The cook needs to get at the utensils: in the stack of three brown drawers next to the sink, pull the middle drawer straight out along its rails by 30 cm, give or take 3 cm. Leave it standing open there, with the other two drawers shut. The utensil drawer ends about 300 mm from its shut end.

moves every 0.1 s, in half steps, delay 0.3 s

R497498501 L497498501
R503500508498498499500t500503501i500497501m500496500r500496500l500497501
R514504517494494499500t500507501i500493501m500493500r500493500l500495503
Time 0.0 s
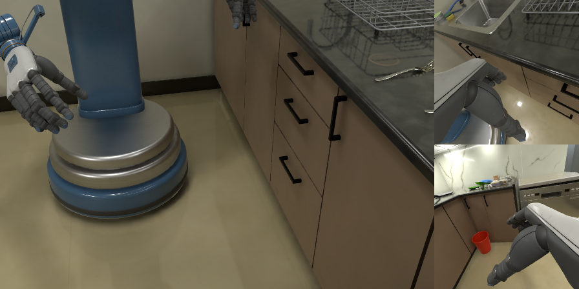C534 R414643504574566489501482402136t521485675i530648677m506649678r482650673l460647646e306636629 L522637634511596476465481408136t521515675i530352677m506351678r482350673l460353646e563497667

R532512533490490498500t500510501i500490501m500490500r500490500l500493504
R547520548484484496500t500510500i500490500m500490500r500490500 L500496500
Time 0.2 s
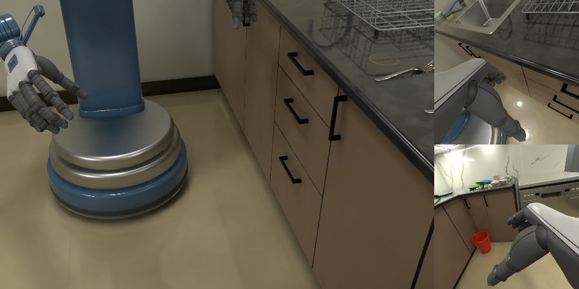C534 R414643504574566489501482402136t521485675i530648677m506649678r482649673l460647646e306636629 L522637634511596476465481408136t521515675i530352677m506351678r482350673l460353646e563497667

R558526562480480496500t500510500i500491500m500490500r500490500l501494503
R564530569478476495500t500510500i500491500m500490500r500490500l501494503 L498498499
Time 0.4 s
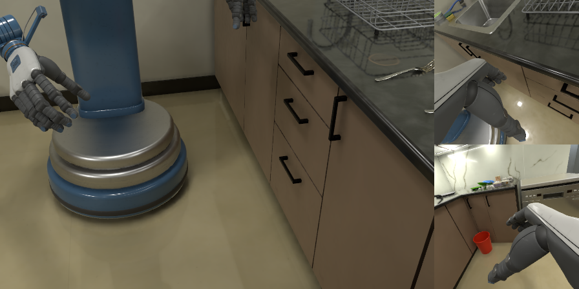C534 R416643506574566489504480402131t521490677i530642678m506644678r482644673l460643648e305636629 L522637634511596476465481408136t521515675i530352677m506351678r482350673l460353646e563497666

R572530572478476495500t500510500i500490500m500489500r500490500l500492503 L498498499
R572532572476474494500t500510500i500490500m500489500r500490500l500491503 L499498497
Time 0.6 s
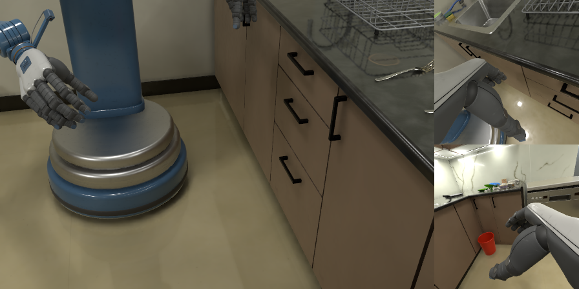C534 R421646511576565490510474404118t521497677i530635678m506637678r482637673l460639650e304636631 L523637634511596476465481408136t521515675i530352677m506351678r482350673l460353646e563497667

R573530573476474494500t500511500i500490500m500489500r500490500l500493502 L500496496
R572530570476474494500t500511500i500490500m500490500r500489500l500493501 L500498496
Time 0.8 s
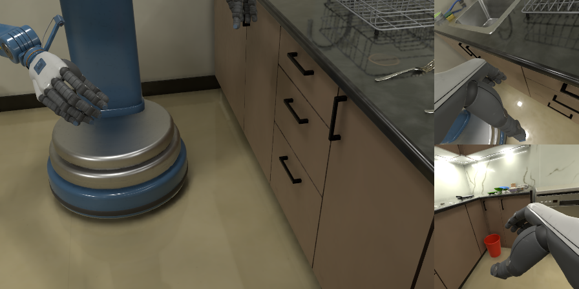C534 R428649518577563492517467407105t521504677i530629678m506630678r482630673l461635652e302636632 L522637634511596476465481408136t521515675i530352677m506351678r482350673l460353646e563497667

R574530571479474493500t500510500i500489500m500490500r500489500l500492501 L500498496
R572530570479474493500t500510500i500489500m500490500r500489500l500491500 L500498496
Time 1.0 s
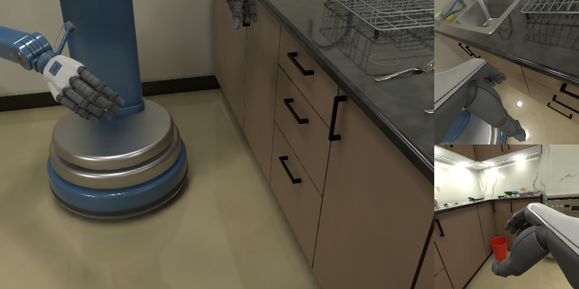C534 R436652525579561493524458412091t521510677i530622678m506622678r482623673l461628654e300635631 L523637633511597476465482408136t521515675i530352677m506351678r482350673l460353646e563497666

R572532570478474495500t500509500i500489500m500489500r500490500l500490500 L500496496
R572532570478474495500t500509500i500490500m500489500r500490500l500490500 L498496495
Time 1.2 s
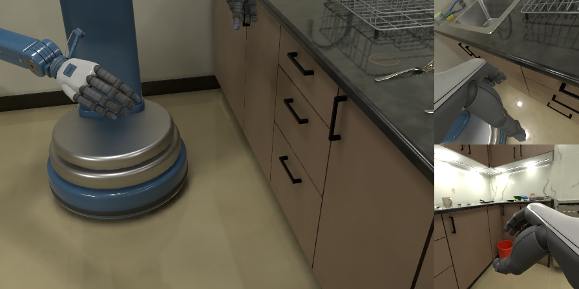C534 R444655532580560494531451419077t521517677i530616678m506616678r482616673l461623655e298633627 L523637633511597476465482408136t521515675i530352677m506351678r482350673l460353646e563496666

R572532570478472495500t500509500i500494500m500495500r500495500l500490500 L498496495
R573530568478472495500t500502500i500496500m500496500r500495500l500495500 L500498496
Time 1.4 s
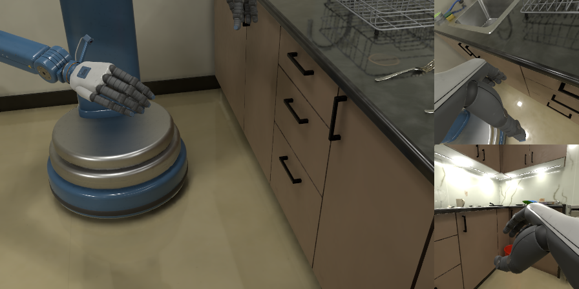C534 R451658539582558497537444426064t521523677i530608678m506609678r482609673l461617655e296630620 L523637632511597476465482408136t521515675i530352677m506351678r482350673l460353646e563496665

R576530567477472497500t500503500l500495500 L500498496
R578530568477474497500i500497500r500498500l500496500 L499498497
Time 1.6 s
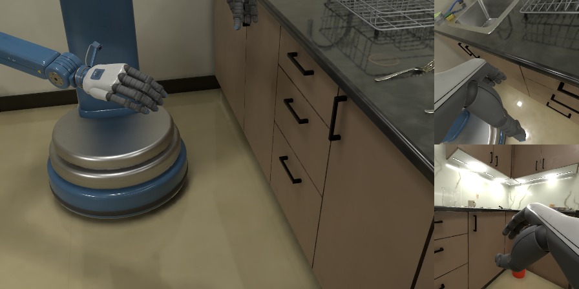C534 R459662546583556499541438434051t521529677i530602678m506602678r482603673l461610655e297626612 L523637631511596476465482408136t521515675i530352677m506351678r482350673l460353646e562496665

R578530566477474497500t501511498i500493498m500497499 L499496497
R578530566477474497500t500502500i500500499m500499500 L499498497
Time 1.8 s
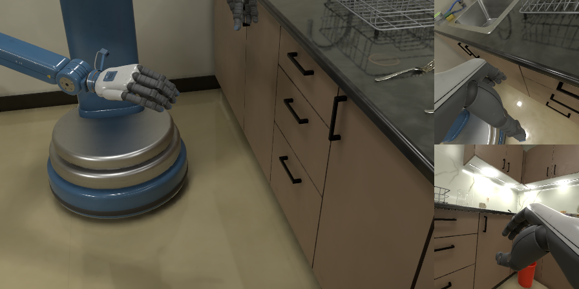C534 R466665553584555502546432443048t521531677i530600678m506600678r482601673l461606655e301622604 L523637631511596476465482408136t521515675i530352677m506351678r482350673l460353646e562496664

R580528562476474496500i500503500 L500498496
R580530562477474497500i500504501 L500498496
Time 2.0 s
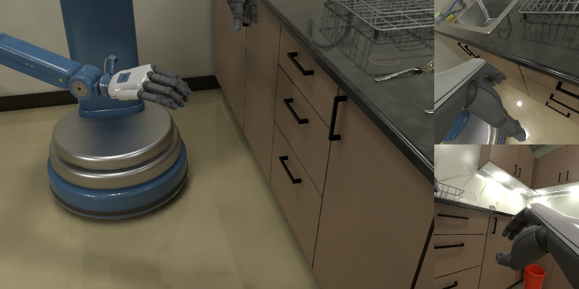C534 R472668558584554504549428450045t521532677i530599678m506599678r482599673l461604655e308620598 L523637630511596476465482408136t521515675i530352677m506351678r482350673l460353646e562496664

R583530561477474497500
R583530559477474499500 L499496497
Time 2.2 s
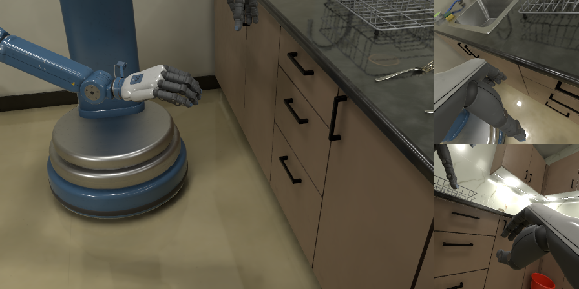C534 R482672567584553508552423464039t522537676i530596677m506598678r482599673l461603655e316619594 L523637630511596476465482408136t521515675i530352677m506351678r482350673l460353646e562496664

R584530558477474499500 L499498497
R584530553477474499500 L499498497
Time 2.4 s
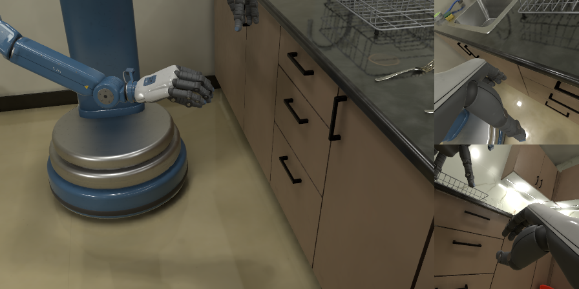C534 R491675573585552511553419475043t521535677i530599678m506598678r482599673l461603655e326618592 L524637629511597476465482408136t521515675i530352677m506351678r482350673l460353646e562496663

R583528546477476497500e636488527 L498498499
R578526537479480498500e634490544 L498496499
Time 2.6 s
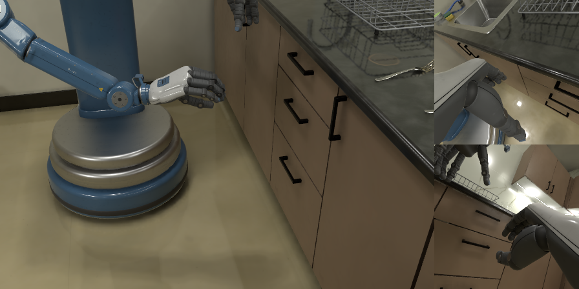C534 R497678578584552514554417483043t521535677i530599678m506598678r482599673l461603655e338617591 L524637629511597476465482408136t521515675i530352677m506351678r482350673l460353646e562496663

R562520528483484499500e616492549
R544512519489488500500
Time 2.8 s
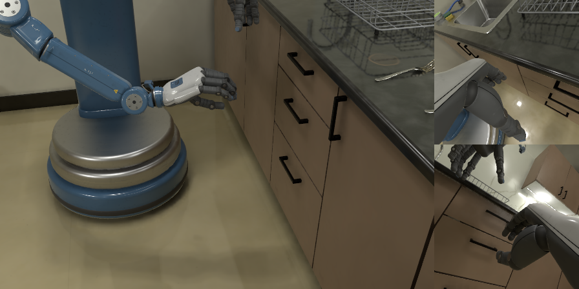C534 R506681583584552517554416495043t521535677i530599678m506598678r482599673l461603655e351615591 L524637629511597476465482408136t521515675i530352677m506351678r482350673l460353646e562496663

R524508510493494501500 L496498500
hold
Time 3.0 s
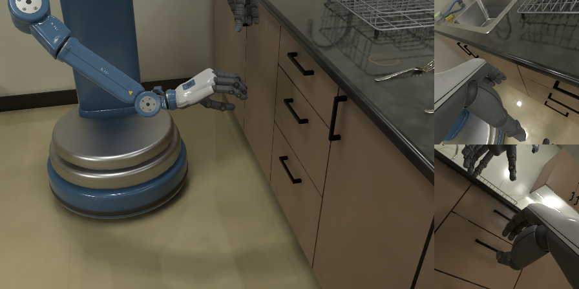C534 R515685588583552520552415508043t521535677i530599678m506598678r482599673l461603655e364614596 L524637628511596476465482408136t521515675i530352677m506351678r482350673l460353646e562496663

hold
hold
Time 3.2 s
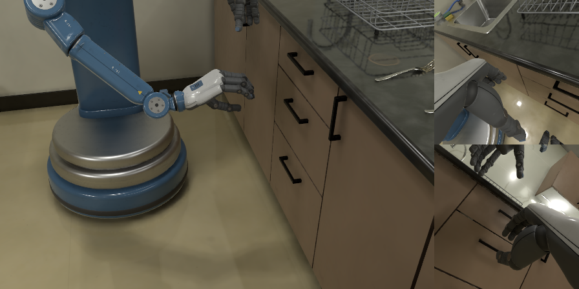C534 R519686590582552521551415512043t521535677i530599678m506598678r482599673l461603655e374613600 L524637628511596476465481408136t521515675i530352677m506351678r482350673l460353646e562495663

hold
L499498502
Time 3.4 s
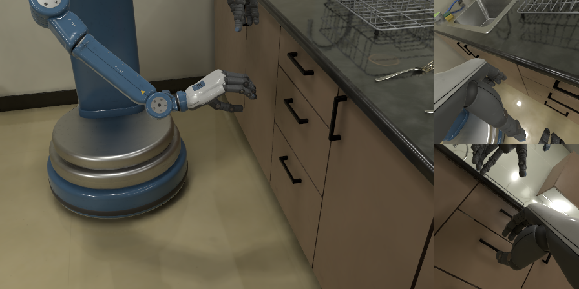C534 R520687590582553521551415514043t521535677i530599678m506598678r482599673l461603655e377613602 L524637628511596476465481408136t521515675i530352677m506351678r482350673l460353646e561495662

hold
R497494503 L499496502
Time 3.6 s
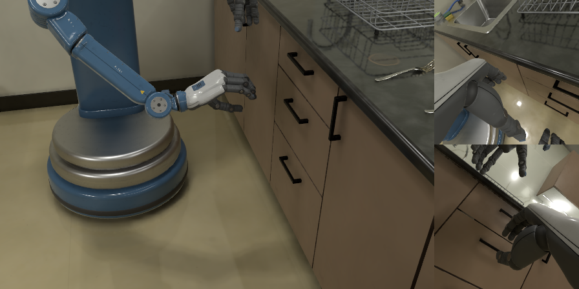C534 R520687590582553521551415513043t521535677i530599678m506598678r482599673l461603655e376613601 L524637628511596476465482408136t521515675i530352677m506351678r482350673l460353646e561495662

R497492503
L497496503
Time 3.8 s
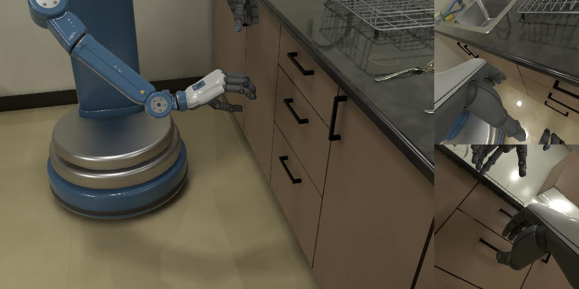C534 R520687590582553521552415513043t521535677i530599678m506598678r482599673l461603655e376613601 L524637628511596476465481408136t521515675i530352677m506351678r482350673l460353646e562496662

R497494503
hold
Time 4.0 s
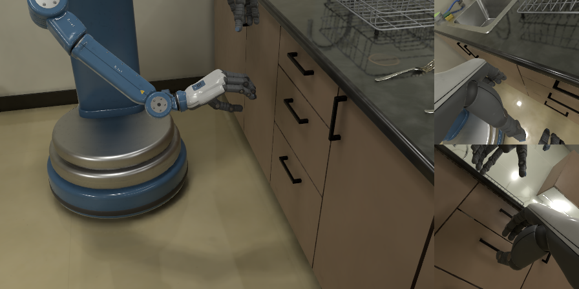C534 R520687590582553521552415513043t521535677i530599678m506598678r482599673l461603655e376613601 L524637628511596476465481408136t521515675i530352677m506351678r482350673l460353646e562495662

hold
hold
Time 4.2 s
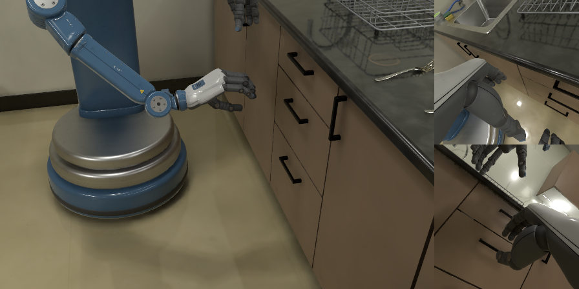C534 R520686590582553521552415513043t521535677i530599678m506598678r482599673l461603655e375613601 L524637628511596476465481408136t521515675i530352677m506351678r482350673l460353646e562495663

L497496501
Re506502502
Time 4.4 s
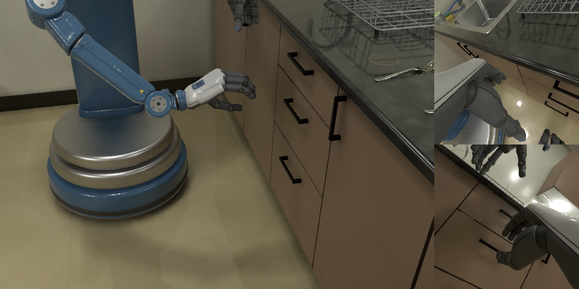C534 R520686590582553521552415513043t521535677i530599678m506598678r482599673l461603655e375613600 L524637628511596476465481408136t521515675i530352677m506351678r482350673l460353646e562495663

Re501506498
Re496510494
Re495512491 Le500508511
Re491514490 Le502510512
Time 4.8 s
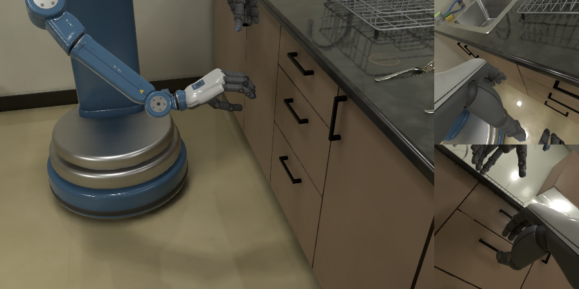C534 R520686590582553521552415513043t521535677i530599678m506598678r482600673l461603655e375613600 L524636628511596476465481408136t521515675i530352677m506351678r482350673l460353646e562495663

Re489516489 Le501512513
Re490518487 Le500512515
